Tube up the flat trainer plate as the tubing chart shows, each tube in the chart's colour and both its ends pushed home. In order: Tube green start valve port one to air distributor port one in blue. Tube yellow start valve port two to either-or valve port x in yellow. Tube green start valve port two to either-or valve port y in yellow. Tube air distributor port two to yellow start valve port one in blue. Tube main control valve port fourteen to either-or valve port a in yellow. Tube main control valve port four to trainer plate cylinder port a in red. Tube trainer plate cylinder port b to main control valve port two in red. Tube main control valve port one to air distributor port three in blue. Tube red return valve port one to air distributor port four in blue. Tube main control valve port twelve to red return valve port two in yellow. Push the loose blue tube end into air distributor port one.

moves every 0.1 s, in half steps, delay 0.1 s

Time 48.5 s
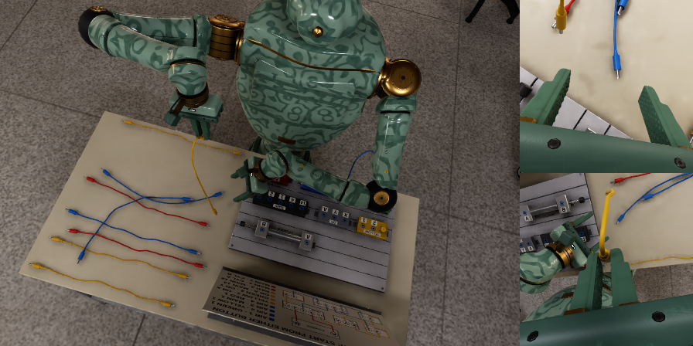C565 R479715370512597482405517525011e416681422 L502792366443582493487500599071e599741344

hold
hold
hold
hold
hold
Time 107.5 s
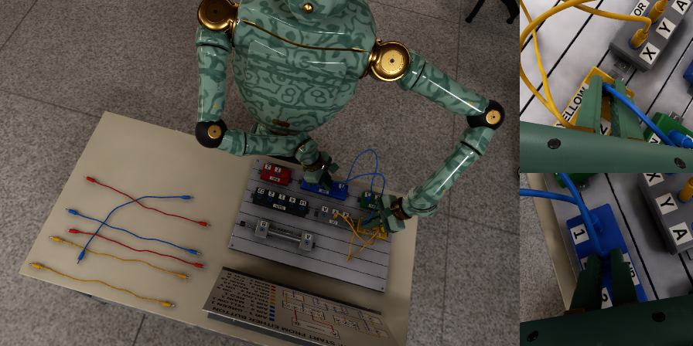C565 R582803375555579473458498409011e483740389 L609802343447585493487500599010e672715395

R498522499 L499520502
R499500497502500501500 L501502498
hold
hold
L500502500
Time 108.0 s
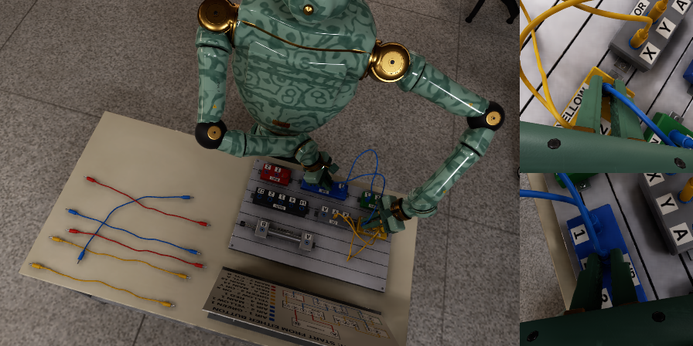C565 R582803375555579474458499409011e482740388 L609802343447584493487500599010e672715395

hold
hold
R497506498501502503500 L499506502
R497510498 L499510502
R497512498 L499512502
hold
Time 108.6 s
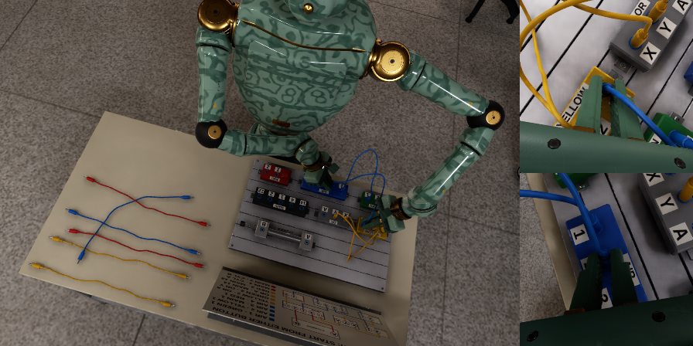C565 R582803375555579473458499409011e482740389 L609802343447584492487501599010e672715395

hold
L501500498500500500500
hold
hold
hold
L500500500
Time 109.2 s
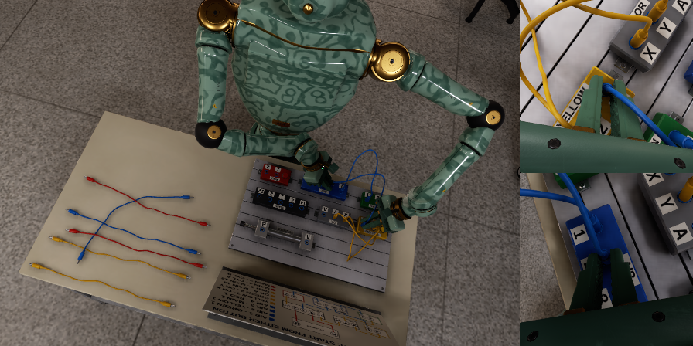C565 R582803375556579473458499409011e482740389 L609802343447584492487501599010e672715395

hold
hold
hold
L500500500500500500513
hold
hold
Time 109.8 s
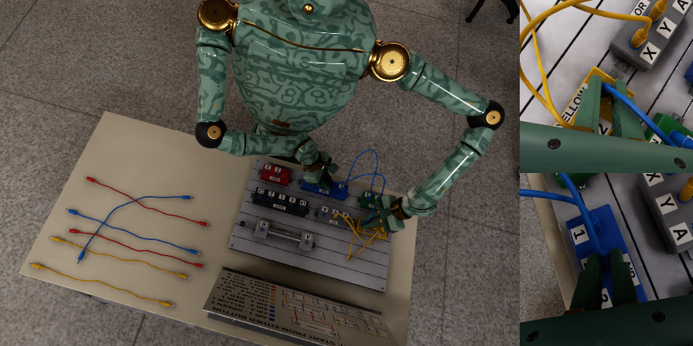C565 R582803375556579473458499409011e482740389 L609802343447585492487501599023e672715395

hold
L501498498
L501490498503500499500
L498480499
L498470499
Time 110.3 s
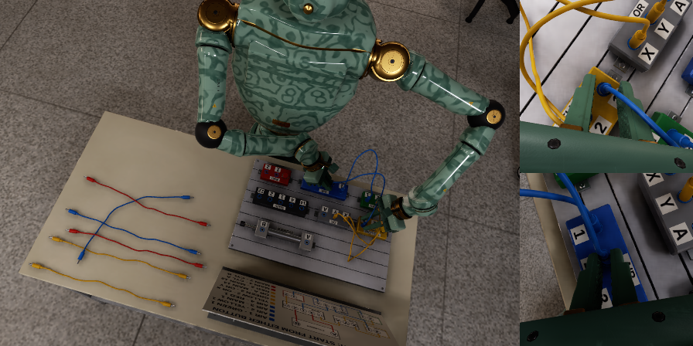C565 R582803375556579473458499409011e482740389 L609800343447585493487500599023e673714395

L501464498
L500470500500502500500
L500480500
L500490500
hold
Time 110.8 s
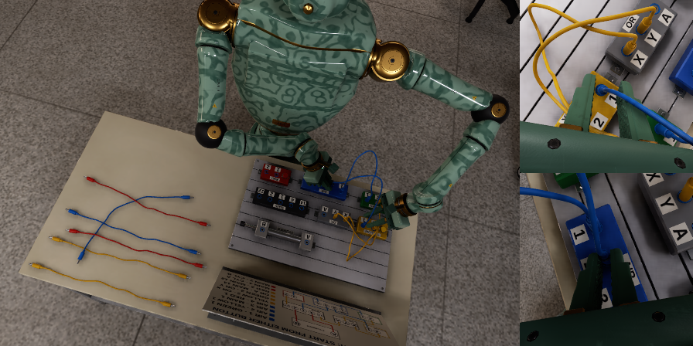C565 R582803375555579473458499409011e482740389 L609793343447585493487500599023e674711397

hold
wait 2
L506482499
L512464501
L516448501
L519438501
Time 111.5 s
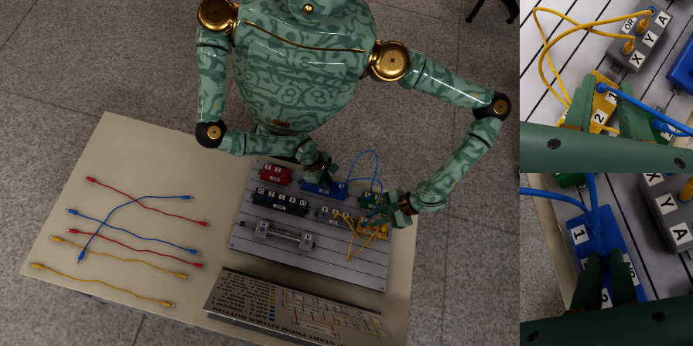C565 R582803375556579473458499409011e482740389 L611789343447585493487500599023e675709399

L517448500
L512462501
L506482499
L501496498
hold
